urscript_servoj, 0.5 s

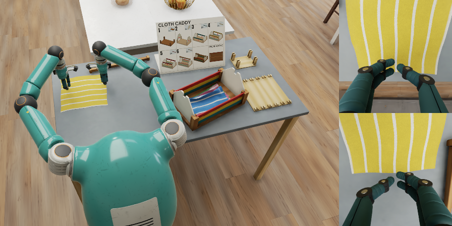R joints 124 29 -65 53 87 -101 55, 627 -5 920, 3 0 -100, 100 -6 3, 4, tips 0 -11 146, 12 10 147, -12 10 147. L joints 115 54 -61 67 88 -102 35, 641 201 918, 3 -1 -100, -100 7 -3, 4, tips 0 11 146, 12 -10 146, -12 -10 147. Torso joints 350. Base. Camera -595 51 2090, 60 -22 -77, -29 -95 5
servoj([2.1618, 0.5072, -1.1397, 0.9319, 1.5221, -1.7601, 0.9606]) # right
rq_move(247) # right
set_thumb([0.000, -0.011, 0.146]) # right
set_index([0.012, 0.010, 0.147]) # right
set_middle([-0.012, 0.010, 0.147]) # right
servoj([2.0049, 0.9420, -1.0712, 1.1651, 1.5399, -1.7863, 0.6055]) # left
rq_move(247) # left
set_thumb([0.000, 0.011, 0.146]) # left
set_index([0.012, -0.010, 0.146]) # left
set_middle([-0.012, -0.010, 0.147]) # left
set_torso([0.350])
set_base([0.000, 0.000, 0.0000])

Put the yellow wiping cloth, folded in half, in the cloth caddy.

servoj([2.1837, 0.3778, -1.1590, 0.6764, 1.4804, -1.7072, 0.8234]) # right
servoj([1.9959, 0.9019, -1.0852, 1.0237, 1.5038, -1.7517, 0.5009]) # left
set_thumb([0.000, 0.012, 0.146]) # left
